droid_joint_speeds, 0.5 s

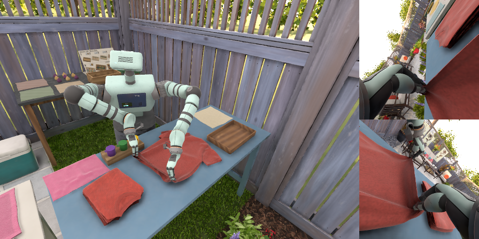R joints 127 38 -112 119 69 -78 142, 520 -4 67, 15 2 -99, 98 11 15, 0, tips 14 42 104, 18 47 107, 3 37 104. L joints 116 54 -118 82 51 -22 69, 734 166 77, 36 9 -93, -80 54 -26, 0, tips 12 -37 105, 18 -43 106, 4 -41 106. Torso joints 129. Base. Camera 1296 28 775, -82 23 -53, 24 97 4

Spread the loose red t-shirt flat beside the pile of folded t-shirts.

[-0.12, 0.06, -0.02, -0.14, 0.04, 0.24, -0.30, 1.00, 0.000, 0.000, 0.000, 0.000, 0.000, 0.000, 0.000, 0.000, 0.000, -0.09, -0.27, -0.07, -0.32, 0.16, 0.14, -0.09, 1.00, 0.000, 0.000, 0.000, 0.000, 0.000, 0.000, 0.000, 0.000, 0.000, 0.000, 0.000, 0.000, 0.000]
